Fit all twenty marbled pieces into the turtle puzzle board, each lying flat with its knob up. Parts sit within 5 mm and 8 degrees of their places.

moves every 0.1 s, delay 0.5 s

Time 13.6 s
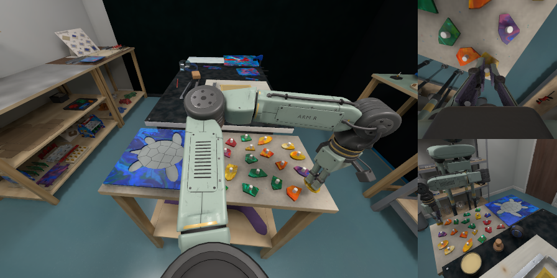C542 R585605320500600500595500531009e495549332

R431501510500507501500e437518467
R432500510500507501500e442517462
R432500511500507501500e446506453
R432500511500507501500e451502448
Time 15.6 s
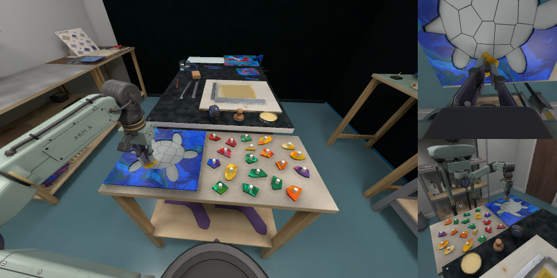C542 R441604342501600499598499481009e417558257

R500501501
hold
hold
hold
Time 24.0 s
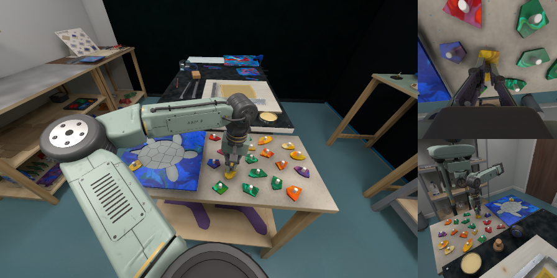C542 R524610339500600500598500479009e439550303

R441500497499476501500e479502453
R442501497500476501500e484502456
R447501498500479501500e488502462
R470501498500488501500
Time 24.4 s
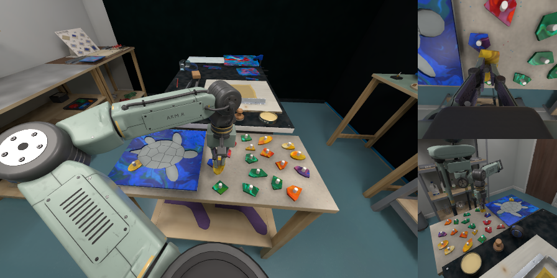C542 R506604338501600501600499504010e428549286

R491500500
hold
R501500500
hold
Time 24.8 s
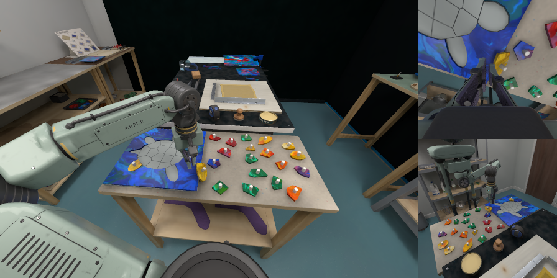C542 R478604337501600500591499541004e421551267

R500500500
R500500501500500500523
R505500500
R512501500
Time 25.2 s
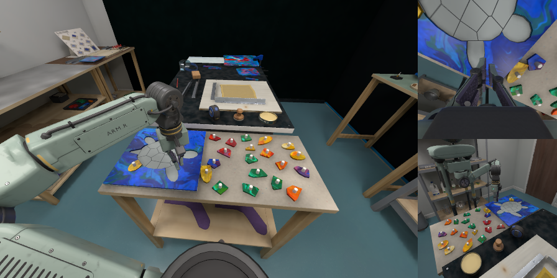C542 R476604337500600500590500544004e420550266

R527501500
R543501499e511490527
R548503499e515488531
R544505499e513498533
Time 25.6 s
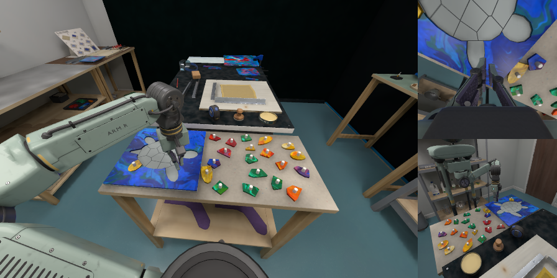C542 R476604337500600500590500544008e421550266

R530505499e508509527
R517503500e503511517
R507502500e500509508
hold
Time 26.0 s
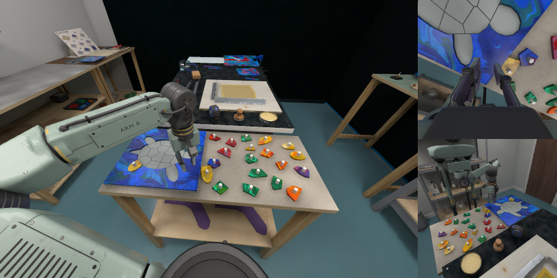C542 R490604336500600500590500544027e425547276

hold
hold
hold
hold
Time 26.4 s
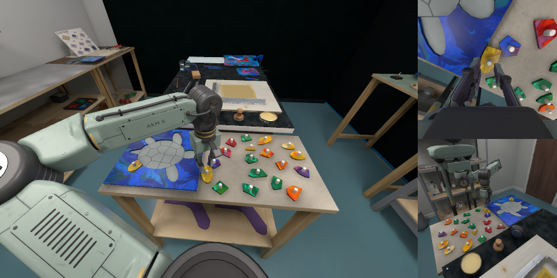C542 R501606336500600500590500544027e427550284

hold
R500504501
R500509502
R500515501
R500519500
R501517500
R501511501
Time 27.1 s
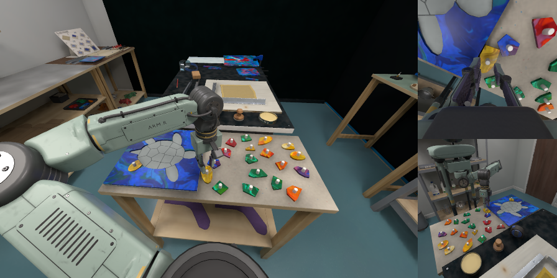C542 R501607336500600500590500544027e427551285

R500505500
R500505500499500499480
R500505500499500499500
hold
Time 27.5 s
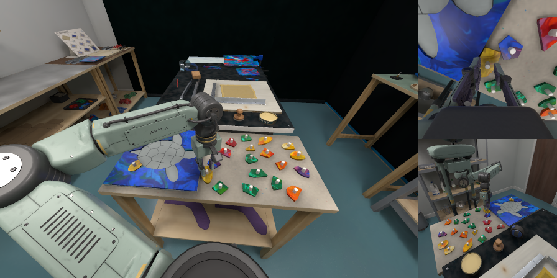C542 R501613337500600500590500544027e426554286

R501506501
hold
hold
hold
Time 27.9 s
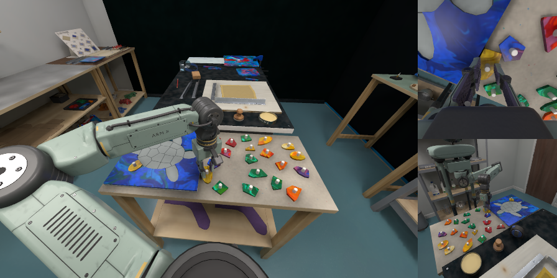C542 R501614337499600500590501544026e427554286

R500502500500500499497
hold
hold
hold
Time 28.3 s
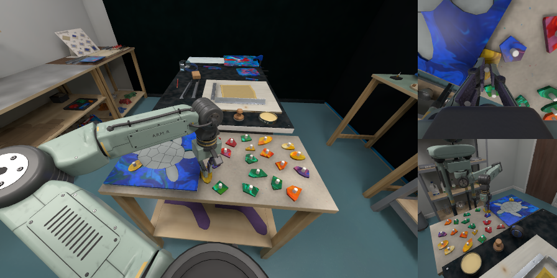C542 R501615337499600500590501544010e426555286

hold
hold
R500499500
R499494500
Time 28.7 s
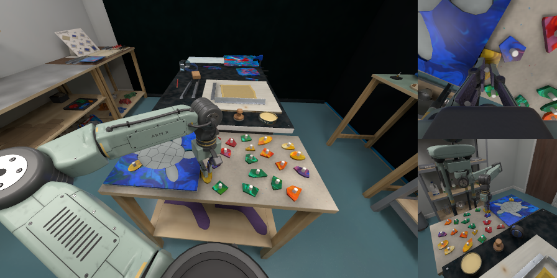C542 R501615337500600500590500544009e426555286

R496482500500498500500e501489494
R489472500500497500500e500485488
R473475500500493501500
R458484500500489500500
R448493499500486500500
R447498499499486500500e488503463
R453501499499487501500
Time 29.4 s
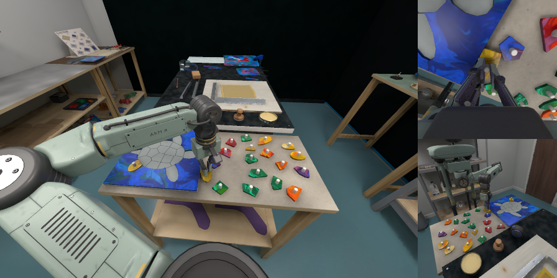C542 R499608337500600500589500546009e426551283

R465502499500490501500
R479503500500494501500
R489502500
R496501500500499500500
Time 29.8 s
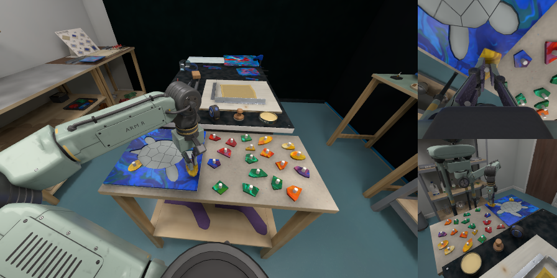C542 R482604336501600500580499560009e420552268

hold
hold
hold
hold
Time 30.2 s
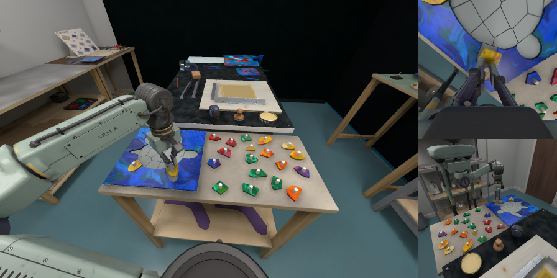C542 R469604336500600500572500569009e419554262

hold
hold
R501504500
R501507501500499500500
R501511501
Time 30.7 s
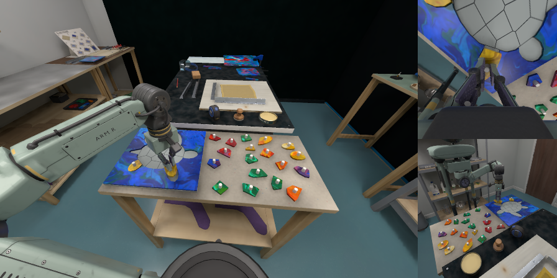C542 R468605336500600500572500570009e419554261

R500513500
R500512500
R500508500
R500506500
R500505499
